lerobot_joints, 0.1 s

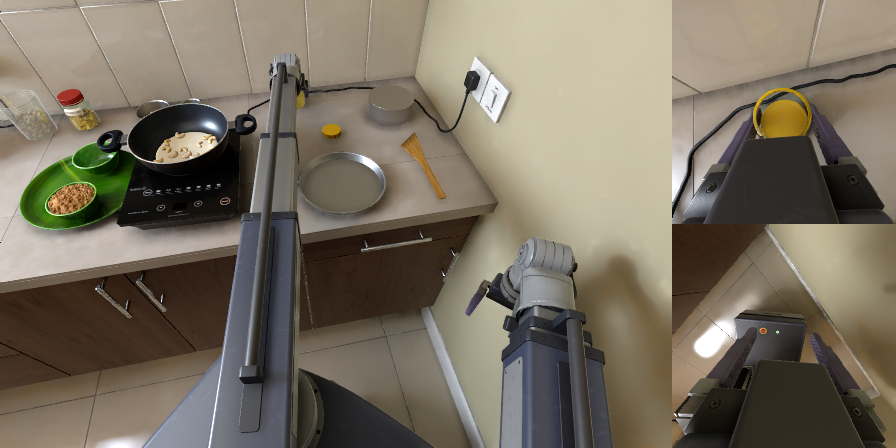R joints -14 4 4 0 -90 14, 446 -68 811, 0 0 -100, 0 -100 0, 80. L joints 36 192 213 0 -48 0, 829 741 871, 54 40 -74, 59 -81 0, 67. Torso joints 559. Camera 24 43 1504, 52 34 -78, 55 -83 0
{"right_j1.pos": -14.3, "right_j2.pos": 4.4, "right_j3.pos": 4.4, "right_j4.pos": 0.0, "right_j5.pos": -90.0, "right_j6.pos": 14.3, "right_grip.pos": 100, "left_j1.pos": 36.3, "left_j2.pos": 192.3, "left_j3.pos": 213.3, "left_j4.pos": 0.1, "left_j5.pos": -47.9, "left_j6.pos": 0.0, "left_grip.pos": 83, "t1.pos": 559.5}

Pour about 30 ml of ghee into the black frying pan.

{"right_j1.pos": -14.3, "right_j2.pos": 4.4, "right_j3.pos": 4.4, "right_j4.pos": 0.0, "right_j5.pos": -90.0, "right_j6.pos": 14.3, "right_grip.pos": 100, "left_j1.pos": 36.3, "left_j2.pos": 192.3, "left_j3.pos": 213.4, "left_j4.pos": 0.1, "left_j5.pos": -47.9, "left_j6.pos": 0.0, "left_grip.pos": 71, "t1.pos": 559.5}
